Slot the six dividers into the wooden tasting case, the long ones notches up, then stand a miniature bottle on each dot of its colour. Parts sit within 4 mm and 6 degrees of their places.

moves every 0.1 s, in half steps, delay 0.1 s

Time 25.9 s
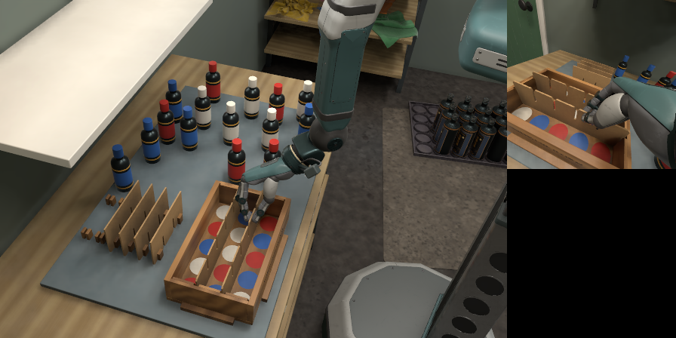C543 R507696423484588455405497530000t516540624i521554625m504554625e551564443

hold
hold
hold
hold
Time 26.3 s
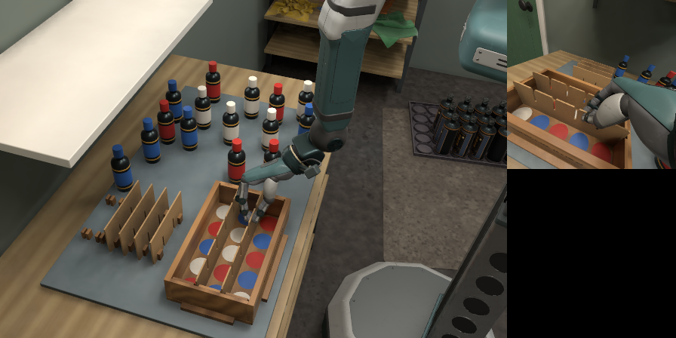C543 R507696423483588455405497530000t516540624i521554625m504554625e551565443

hold
Rt500503499i500498499m500499499
R500500500t499500500i500499500m500499500
Rt500498500i500502500m500502500
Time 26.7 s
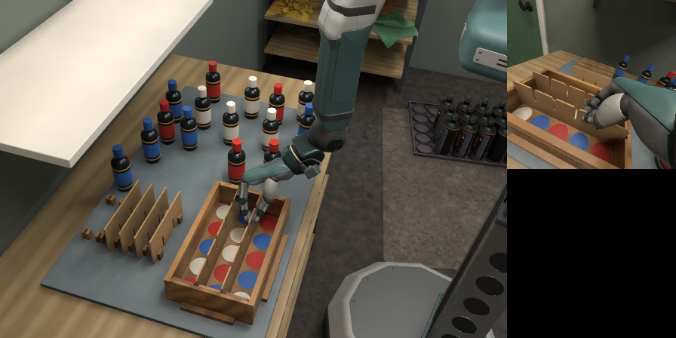C543 R507696423483588455405497530000t516540624i521554625m504555625e551565443

Rt500496500i500504500m500504500
Rt500493500i500507500m500507500
R499498502
Ri500503500m500503500
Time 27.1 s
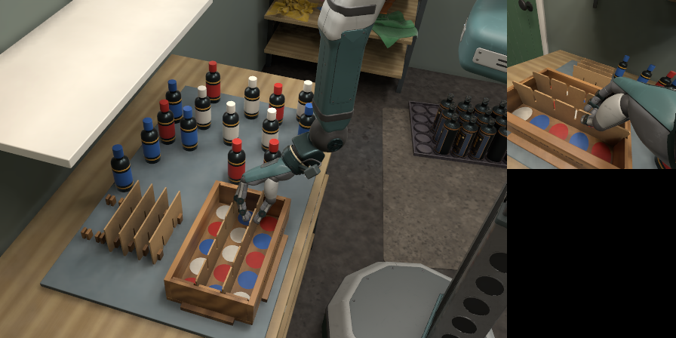C543 R507696423484588455405497530007t515536624i521558625m504558625e551565442

hold
hold
hold
hold
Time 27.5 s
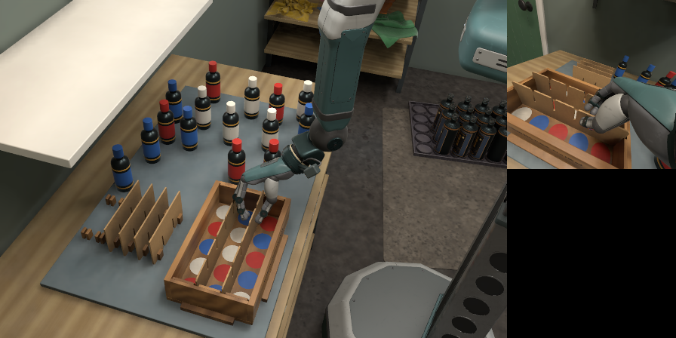C543 R507696423484588455405497530014t515532625i521561625m504561625e551564443

hold
hold
hold
hold
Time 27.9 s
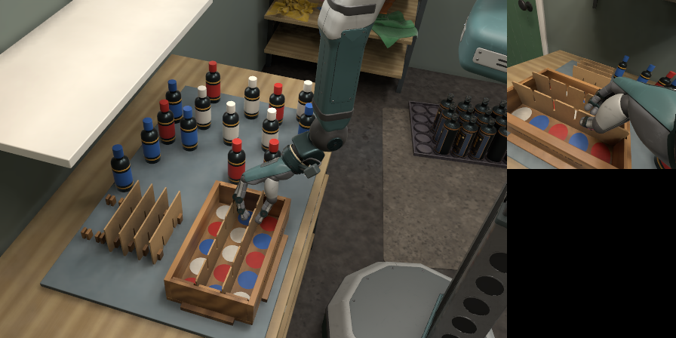C543 R507696423484588455405497530014t515532625i521561625m504561625e551564443

R502484501
R502466501
R500444500
R500428500
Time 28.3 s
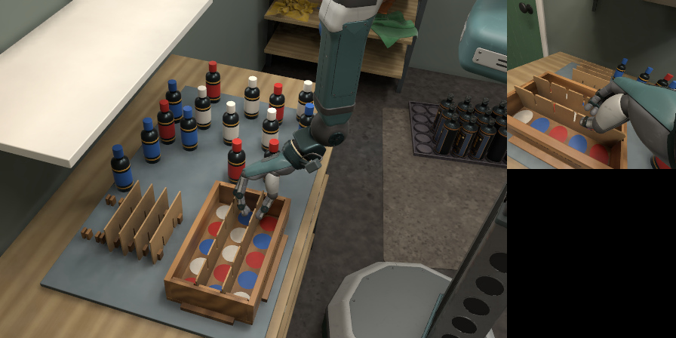C543 R507691423483588455405497530014t515532625i521561625m504561625e551561443

R501428498
R501440498
R499460497
R498478499
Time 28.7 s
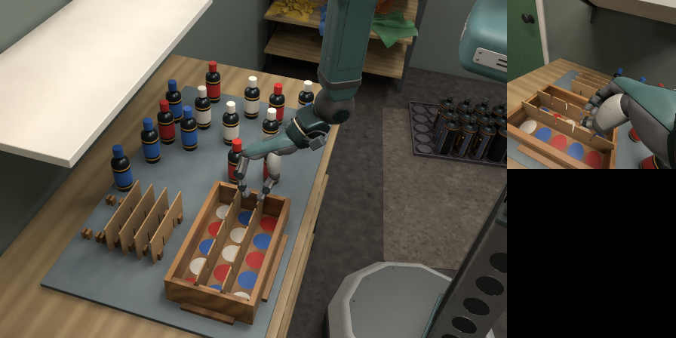C543 R507677423483588455405497530014t515532625i521561625m504561625e552547443

R500492500
hold
hold
hold
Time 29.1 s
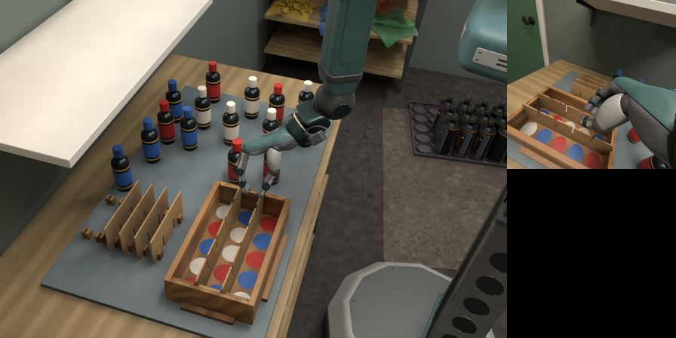C543 R507676423484588455405497530014t515532625i521561625m504561625e553544443

B499500497
B495500487
B489500471
B482501456
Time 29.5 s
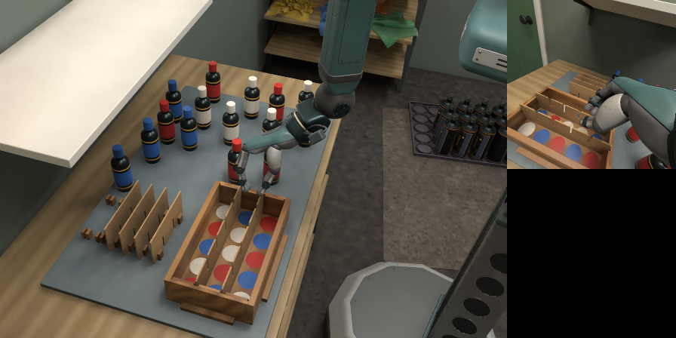C543 R507676425483588455405497532014t515532625i521561625m504561625e553544444

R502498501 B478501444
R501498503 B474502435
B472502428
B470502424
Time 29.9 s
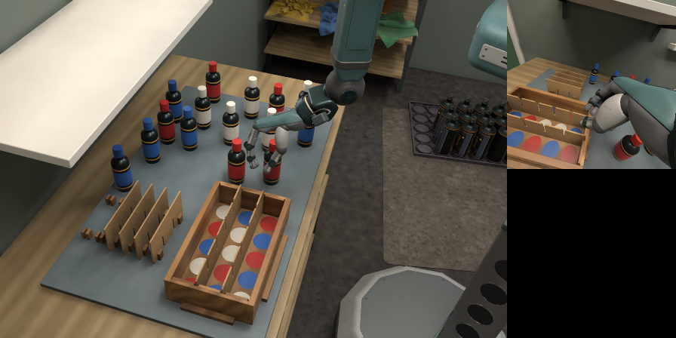C543 R512676444475588459412497548014t515532625i521561625m504561625e559544453

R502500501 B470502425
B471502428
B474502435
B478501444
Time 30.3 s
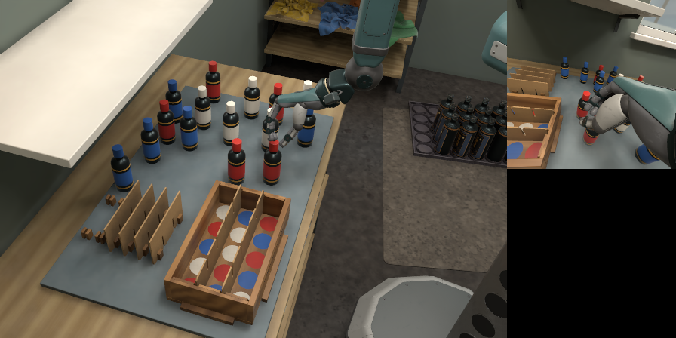C543 R522676465467588466424497565014t515532625i521561625m504561625e571544464

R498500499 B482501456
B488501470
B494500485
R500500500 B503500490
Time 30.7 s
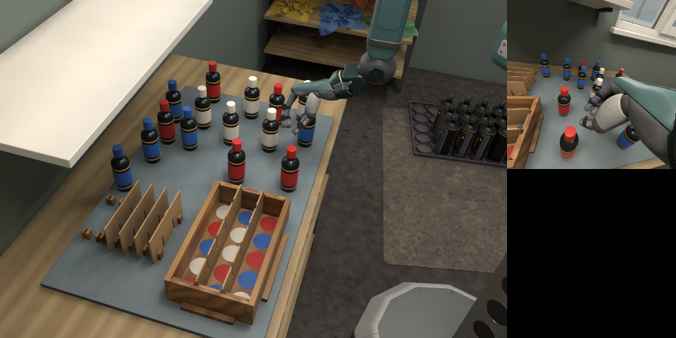C543 R530676475463588470432497574014t515532625i521561625m504561625e579544470

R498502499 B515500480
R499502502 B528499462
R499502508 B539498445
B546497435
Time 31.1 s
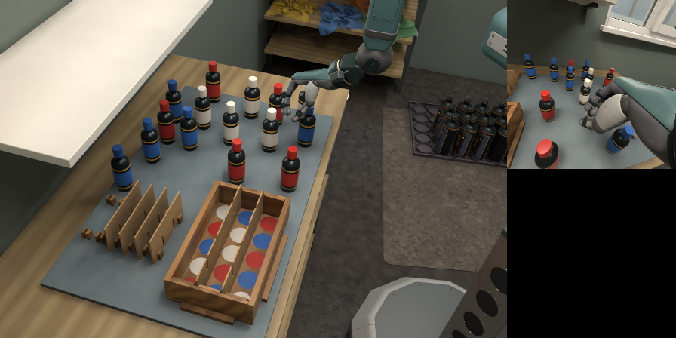C543 R530676491461588473438497578014t515532625i521561625m504561625e578545479

B549497432
B548497435
B542498443
B532499455
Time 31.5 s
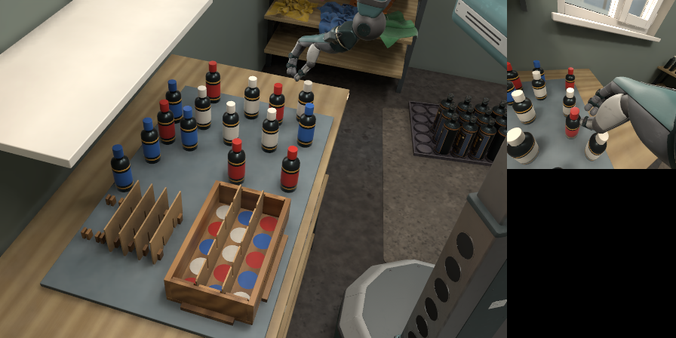C543 R536676536456588480454497589014t515532625i521561625m504561625e581544514

B520499471
B509500490
R500498494 B505500509
B508500526
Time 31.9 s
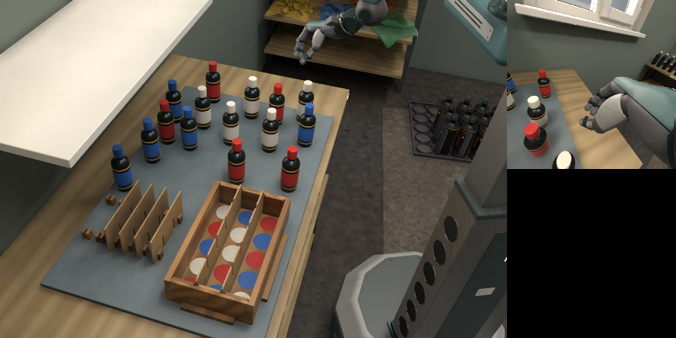C543 R540676551455588483460497592014t515532625i521561625m504561625e585544530

B515500540
R499502504 B521501553
B525501563
R499500497 B528501571
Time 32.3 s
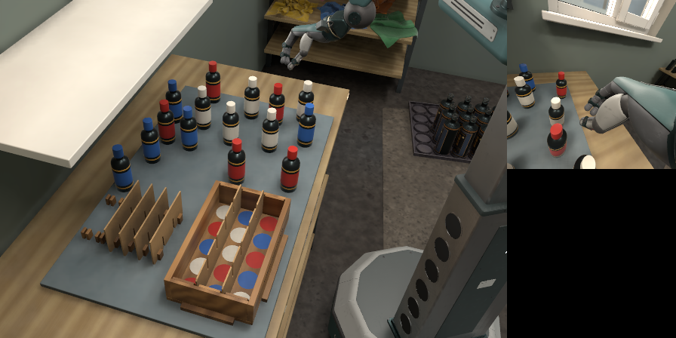C543 R529676542457588477449497586014t515532625i521561625m504561625e578545528

B530502575
B530502578
R500500500 B529502574
B527502568
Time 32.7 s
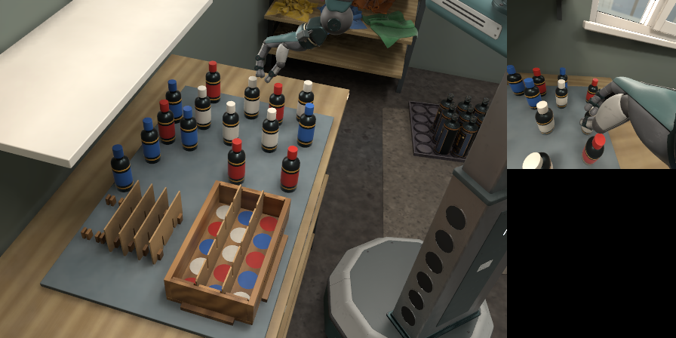C543 R512676525463588469432497573014t515532625i521561625m504561625e564545521

B524501560
B520501549
B514501536
R501498503 B509500522
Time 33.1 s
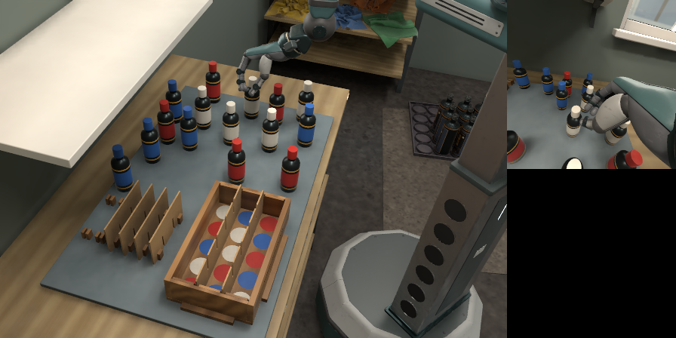C543 R503676511469588464421497562014t515532625i521561625m504561625e553544514

hold
hold
R502500501
hold
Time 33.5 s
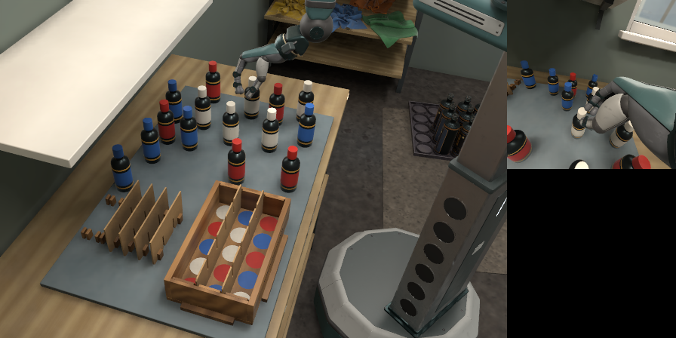C543 R501676508470588463419497559014t515532625i521561625m504561625e551544513

hold
hold
hold
hold
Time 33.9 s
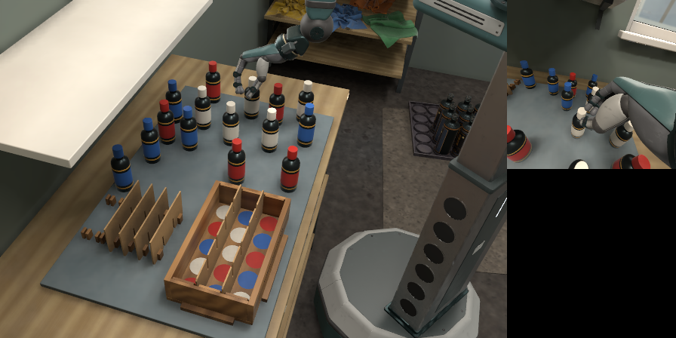C543 R502676508470588463419497559014t515532625i521561625m504561625e551544513

R500498500e503498499
hold
Re504500500
Re506500500
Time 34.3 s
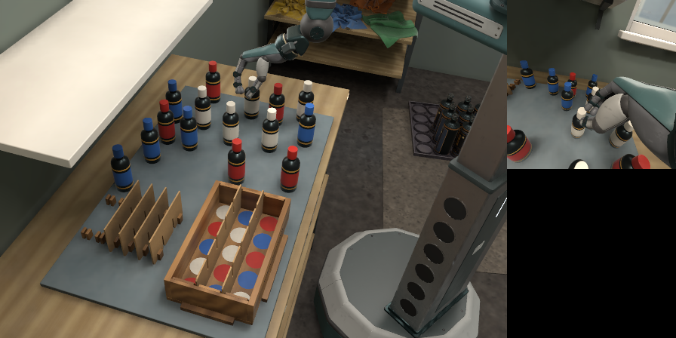C543 R502676508470588463419497559014t515532625i521561625m504561625e551544513

Re507500498
Re509498499
Re509500499
Re511500500
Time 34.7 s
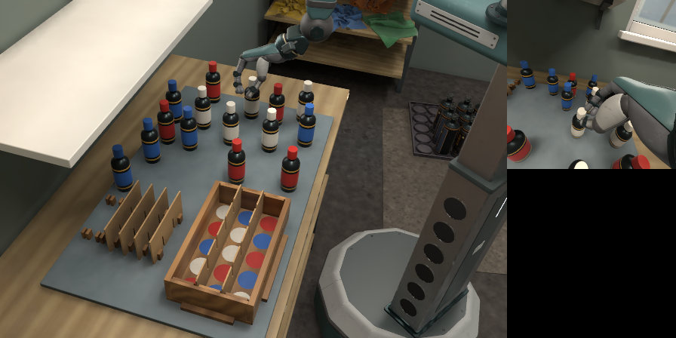C543 R502676508470588463419497559014t515532625i521561625m504561625e553544513

R500498500e511500498
Re513500499
Re515500499
Re518502498
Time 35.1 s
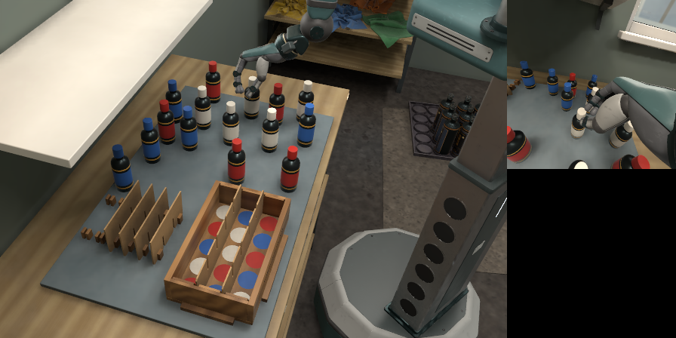C543 R502675508470588463419497559014t515532625i521561625m504561625e555545512

Re520502499
Re520502497
Re520502497
Re522504498
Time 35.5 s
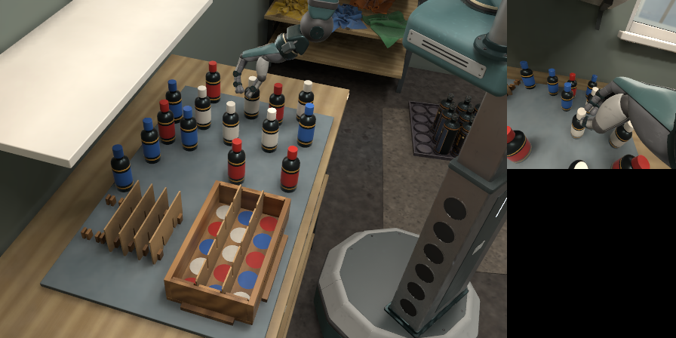C543 R502675508470588463419497559014t515532625i521561625m504561625e559545512

Re524504499
Re525506497
Re527506497
Re527508497
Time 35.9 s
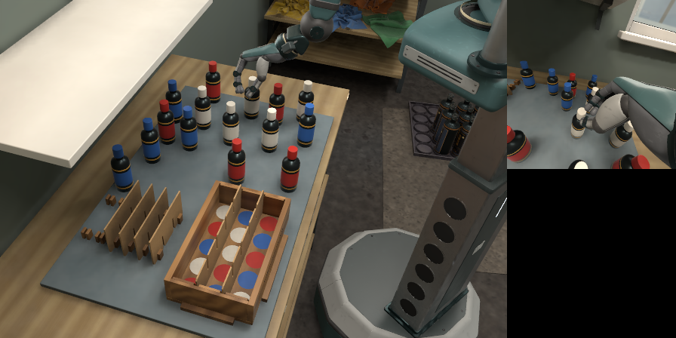C543 R502675508470588463419497559014t515532625i521561625m504561625e564546512

Re527508497
Re527508497
Re529510498
Re531510497
